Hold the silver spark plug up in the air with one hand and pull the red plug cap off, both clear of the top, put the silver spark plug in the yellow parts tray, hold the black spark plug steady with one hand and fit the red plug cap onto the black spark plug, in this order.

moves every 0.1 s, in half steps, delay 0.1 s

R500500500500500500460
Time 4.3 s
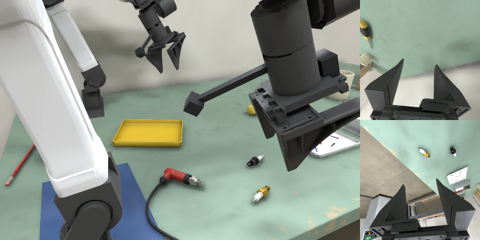C524 R535551332537592513494488599075 L488553473547587514422533554075

R490506507501506508460 L503492480496508498500
R473518518499514522460 L509480447488522497500
R456528531500522536500 L513472417482536497500
R439538542501528550500 L519466389474548498500
R425544543502532558500 L520460376470556496500
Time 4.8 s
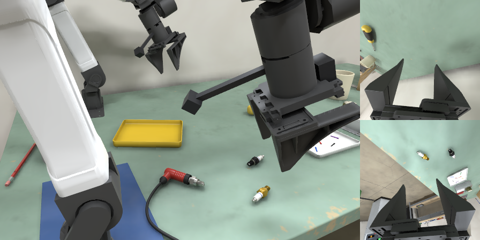C524 R532554335529595513499487599066 L489552467548587506428536559075

R416546538500534560468 L520462378468558496500
R410544536500536560500 L514466379466558496500
R406544536500538562500 L510464379466560496500
R406544538500538564500 L510460381464560496500
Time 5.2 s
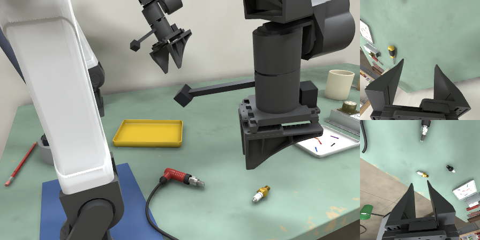C524 R524560339508599510514489598034 L492548452549586484443545569075

R404544540500540566500 L512456383464562494500
R410544538500540566500 L514456385464562494500
R418540537500542566500 L512458383464562494500
R430534535502542564500 L510458383464562494500
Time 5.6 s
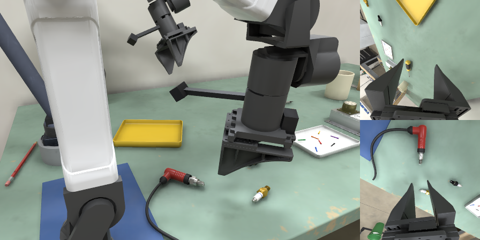C524 R514565344484598510531495595034 L494544438543582462462555574075

R444532532504542562500 L508458381464562494500
R458528527504538556500 L506458383463560492500
R471526520503532546500 L504460385463560492500
R481522511502524536500 L503460388463560492500
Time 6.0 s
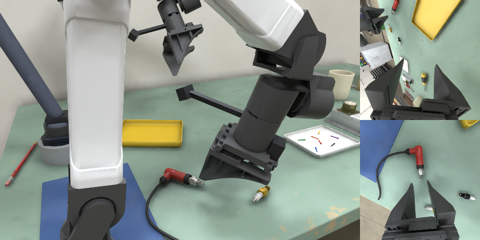C524 R508570347464592515545503589034 L495540424532574441482566573075

L503462390466558494500
L504466406470550494500
R490502505 L499472432476538496500
hold
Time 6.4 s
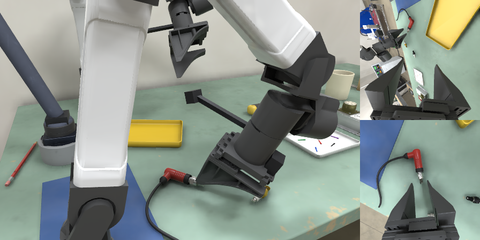C524 R508572347459589517549506587034 L496537412519566427499574567075

hold
R492504503501506508500 L497488486
R502522504502506506500
R509540507504508506500
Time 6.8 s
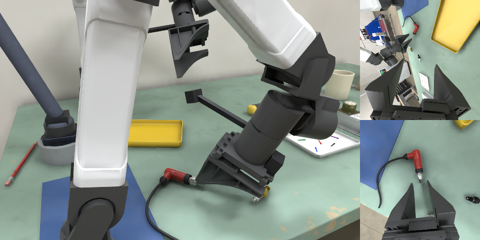C524 R508572348458589518549506587034 L496536410516563424502577564075

R507552508503508508500
R500556506503506508500
R498544506
hold
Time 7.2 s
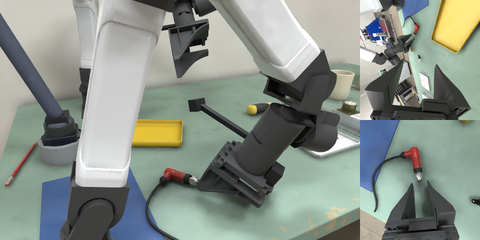C524 R508577348456588518550508586034 L496535410516563424502577564075

hold
R500514506502504502500
R500514506502504502466
hold
hold
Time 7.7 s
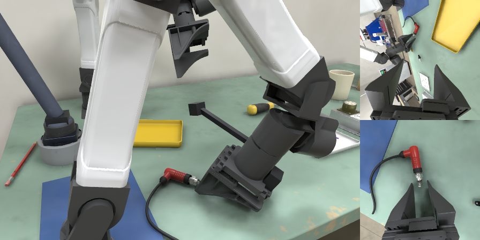C524 R508578348456588519551507586021 L496535410516563424502577564075

hold
R494506498 L499494492496504500467
R494466502500502504500
R495422510502504502500
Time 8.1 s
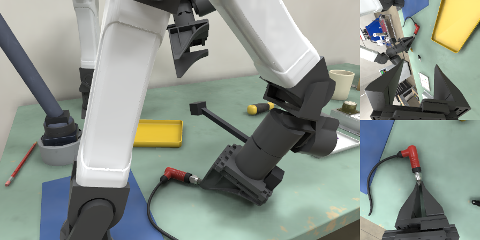C524 R509578349457588520551506586009 L496535410516563424502577564061

R492380525514508497500
R493348545527512488500 L501492488496506500500
R490344567541516481500 L500486468492514501500
R480360586551520483500 L500476442484524501500
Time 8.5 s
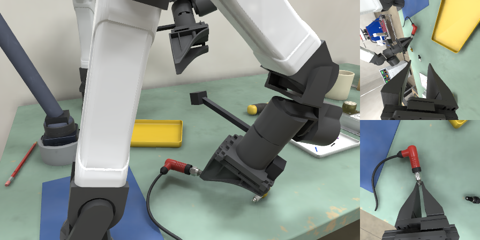C524 R510568351461589524553500585009 L496535410516563424502577564042

R477378600555522488500 L505462420478534497500
R481388609559524490500 L508454403474542496500
R487390609561524490500 L515456399471542492500
R491392605561524490500 L522466402473540490500
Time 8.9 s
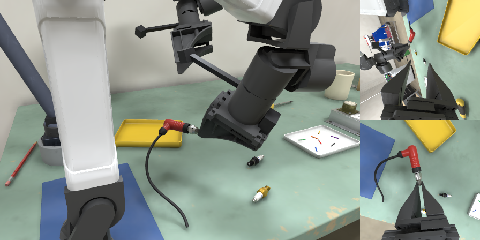C524 R508552361472585544557478579009 L497532401507558419511580559042

R488400587551520491500 L516484413477534491500
R484416567542514491500 L507502429484528493500
R485438547 L503508448
R488460531520506499500
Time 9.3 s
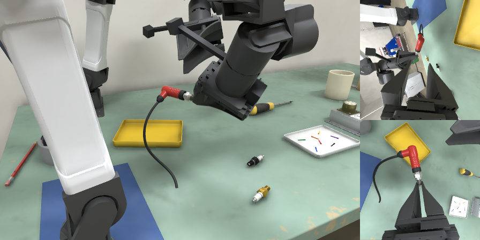C524 R506541372481576562560459569009 L498530390497551414521584550042

hold
hold
R495490508
hold
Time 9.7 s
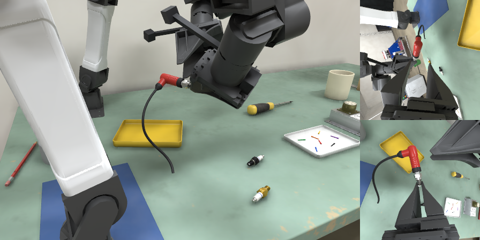C524 R506538374483574565561456566009 L498531388495550414523585548042

L505496488494504498500
L500496470488500501500
L495496452482496505500
L484506443480496507500
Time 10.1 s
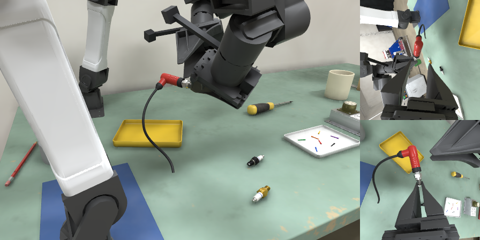C524 R506538374483574565561456566009 L499530387496549413523585547042

L470516442483496511500
L465508448485500509500
L469494456486502503500
L476484466490504499500
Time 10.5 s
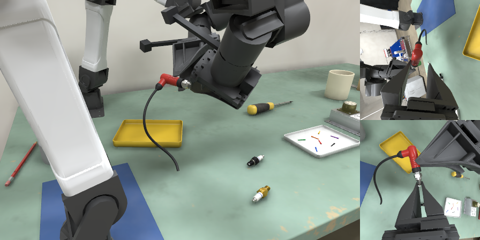C524 R506539374483574565561456566009 L495536380494545411516589544042

hold
hold
hold
hold
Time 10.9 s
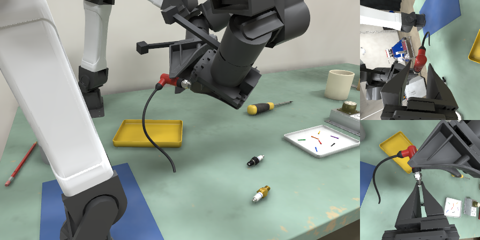C524 R506539374483574565561456566009 L494536378493544410516589542042

hold
hold
hold
L490486497494502498460
L490486497494502498460
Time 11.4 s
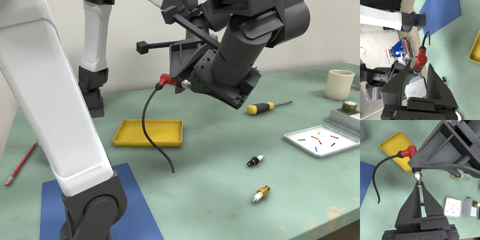C524 R506539374483574565561456566009 L494536378493544410516589542042

L490486497494502498462
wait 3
R522500499501506490500 L468486502495506514500
R549510491497512478500 L446484506494510528500
R577522481490518467500 L425478511493514545500
R602532471483524457500 L403470514490516559500
R632540459476532445500 L385462518489520575500
R659544445472538436500 L367450521486522589500
R680544434471544424500 L353434524479524600500
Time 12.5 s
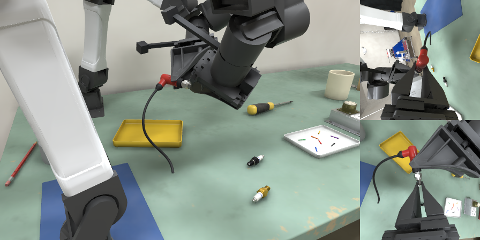C524 R507539373484574565562456565009 L493536378492543410515589542019

R697546425468548416500 L343420526469526606500
R701544425472550414500 L344416528463526609500
R700542429474550414500 L348414528459526607500
R692536437478548417500 L361410525456526599500
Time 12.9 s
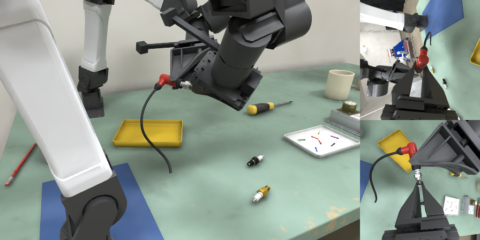C524 R513542369497577564561451562009 L487536380482538409502592538019

R606510471494524444500 L433420510460516557500
L474438508468508528500
R524496494
hold
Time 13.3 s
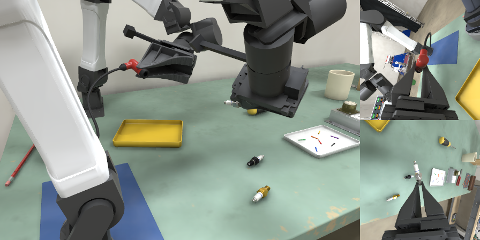C524 R531545364526578557556439557009 L475528382466517407474593526019

R514494497501504490500
hold
hold
hold
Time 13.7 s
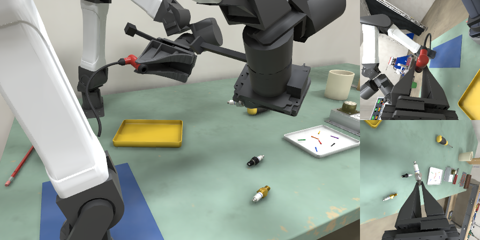C524 R532545364529577558554437556009 L475527382466513407472593524019

hold
hold
hold
hold
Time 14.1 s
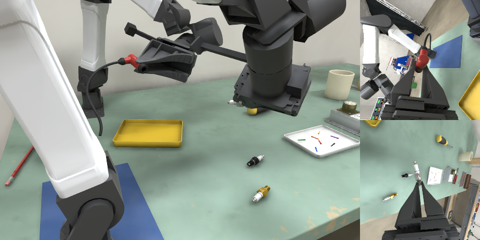C524 R532545364529577558554437556009 L475526382466513407472593523019

R490504505492492505500 L482488505503498488500
R477512514483482513500 L475488510510494475500
R460522527473472522500 L465488516517492461500
R446530538466464530500 L459488523525490448500
R435536546462460533500 L458492531528490444500
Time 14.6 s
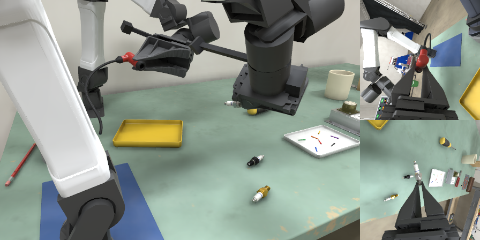C524 R530546367520581555552444564009 L473524383470519407482595525019

R421542547460460537500 L456500537532490444500
R409548550459462541500 L459510541535490448500
R402550557459464543500 L461516543535490452500
R398550561461464543500 L463518543533490458500
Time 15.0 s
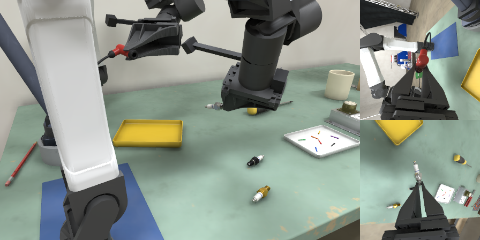C524 R520551376497590544546462581009 L468521387481534408505594534019

R400548565461464541500 L469518540530492464500
R404552566462466539500
R410556568462464535500 L481518521
R414566564460462533500
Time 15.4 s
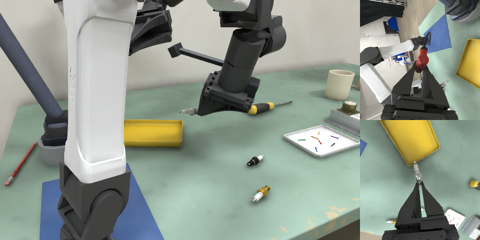C524 R507558386475593528534482592009 L465521391490545411517589543019

R418572558460462531500
R427576547462464529500
R438576538468468524500
R454580525475474518500
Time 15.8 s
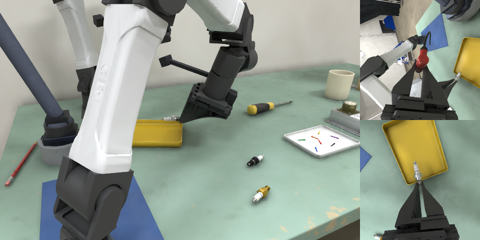C524 R497568395460591508519500598009 L465523392491547412517588545019

R465582516
R474574504488488507500
R484562495490492505500
R492546497
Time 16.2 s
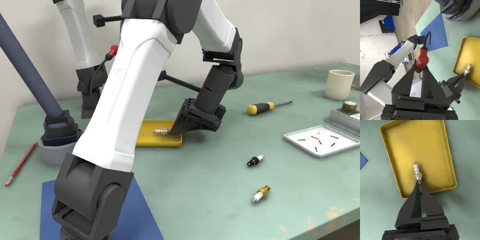C524 R492576397455589499512508599009 L465523392491547412517587545019

R498542494
hold
hold
R500518496498498500525
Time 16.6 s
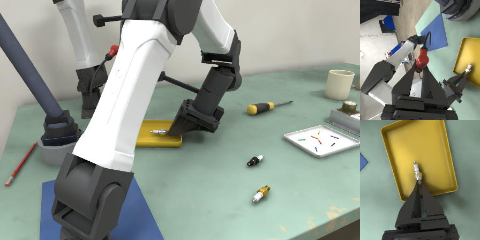C524 R491576397454589499512508599009 L465523392491547412517587545019

R500500500500500500500
R500496500
R502496502
R502496504502500498500
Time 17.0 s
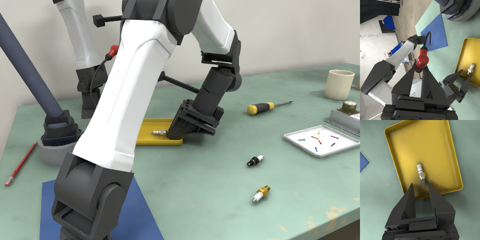C524 R491576397453588499512508599034 L465523392491547412517587545019

hold
R502498504
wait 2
R506476498502498496500
R511454491502494494500
R525436482505488486500
R538422471508478473500
R555424460516470463500
R571436447517466457500
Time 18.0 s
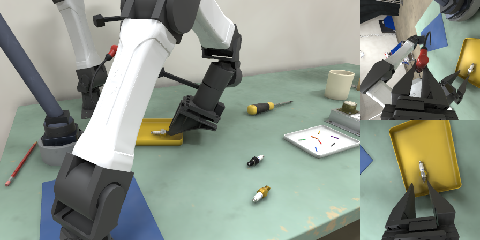C524 R494571395458591498508506600034 L465523392491547412517587545019

R584452434517462453500
R593468428515460451500
R599484419515458451500
R605494417515458449500
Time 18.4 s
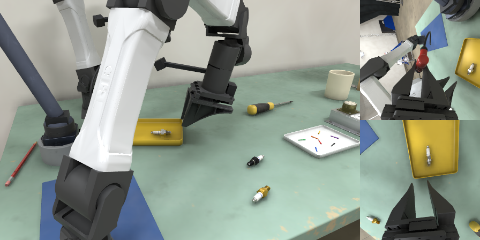C524 R503565388475597501495498600034 L465523392491547412517587545019

R609498419515456449500
R613498422517456447500
R611498426518456445500
R610500431518454445500
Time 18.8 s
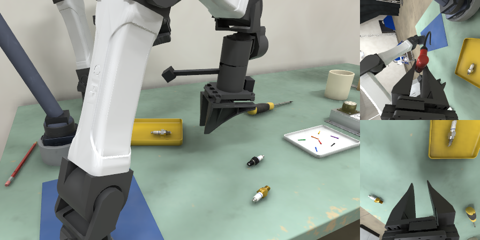C524 R515565377493600504479494598034 L465523392491547412517587545019

R606504435518454445500
R602506443518456445500
R597514455518456445500
R590518466520456443500
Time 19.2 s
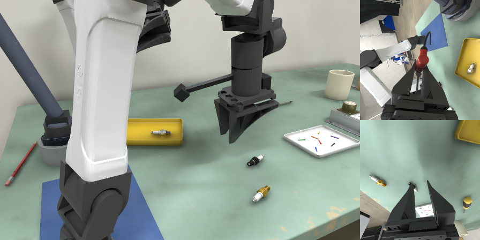C524 R526566368511599511463493593034 L465523392491547412517587545019

R583520482520456441500
R574520495520456441500
R556520500517462449500
R540518503513470457500
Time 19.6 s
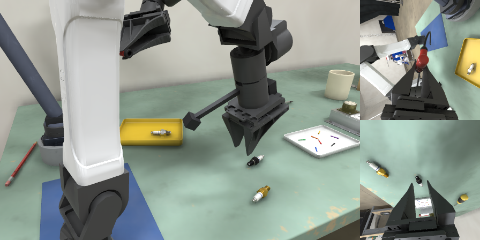C524 R532571364526594521447496585034 L465523392491547412517587545019

R530510502
R522502503
hold
hold
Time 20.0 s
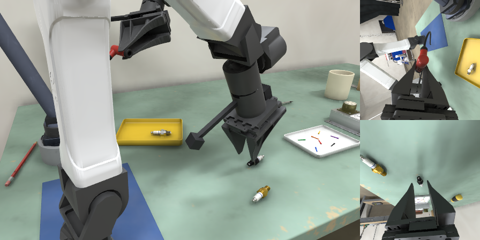C524 R534574364533591526440499580034 L465523392491547412517587545019

R514514503505496492500
R508538501504496494500
R502556498502496498500
R498562494500496502500
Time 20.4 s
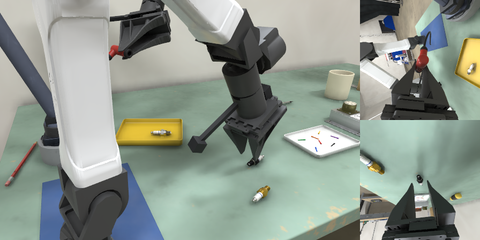C524 R535576364535590528439499579034 L465523392491547412517587545019

R500554496
R502540498500498502500
hold
hold
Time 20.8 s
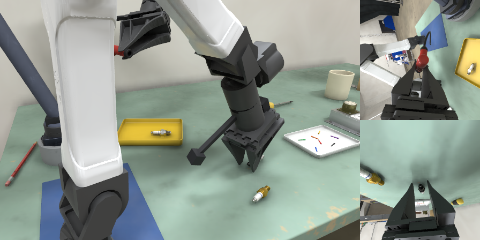C524 R534580364533590527439499579034 L465523392491547412517587545019

R504492504504500498500
R504474506506500498500
R515476515508502495500
R521484521510502495500
R515498515508502497500
R504514506504502502500
R500520502
R498520500502502504500
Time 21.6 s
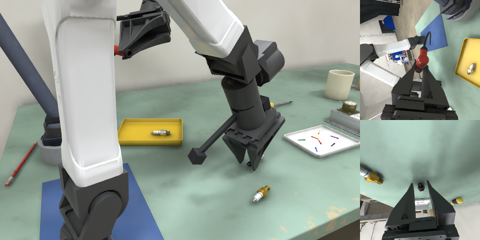C524 R535580364534590528439499579034 L465523392491547412517587545019

hold
hold
R494516496500502504466
R494516498
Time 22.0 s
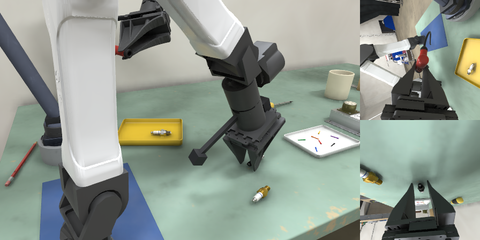C524 R535580365534590528439498579027 L465523392491547412517587545019

R496516496500502504500
hold
R494510496
R488480497500496502500
R482446497502488498500
R482426501505478490500
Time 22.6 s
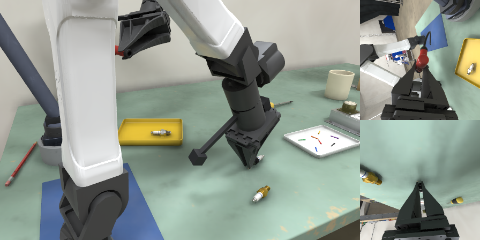C524 R535581364534590528438498579009 L465523392491547412517587545019

R484410507509464479500
R491408513512454469500
R489420515512446465500
R483438509508440467500
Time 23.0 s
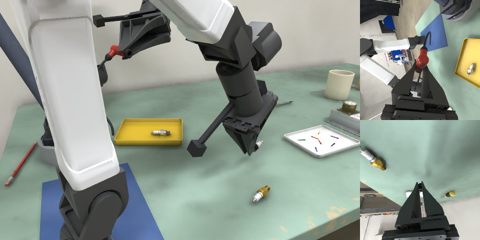C524 R534569365539585536429502570009 L465523392491547412517587545019

R478452501506438468500
R478456499504440468500
R482454501506440466500
R482450505508440463500
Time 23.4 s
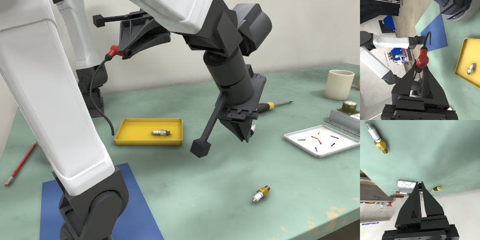C524 R531563364539580546416511553009 L465523392491547412517587545019

R481452509510440463500
R474458508508438465500
R470464504506436470500
R468466502506436470500
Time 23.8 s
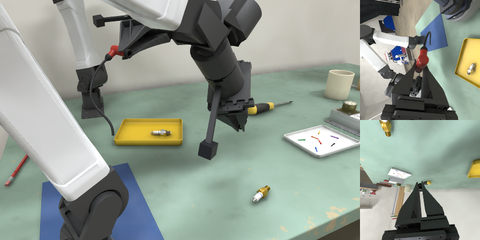C524 R528558364538573557408522533009 L465523392491547412517587545019

R468466500506436470500
R464468498506436470500
R460470501506436470500
R458474501506436470500
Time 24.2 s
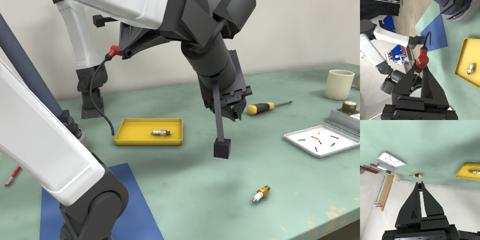C524 R526552364533566568407535512009 L465523392491547412517587545019

R458476503508436471500
R456476505508438471500
R456474505508438469500 L498506500502500498500
R459462511510440467500 L529506490500500494500
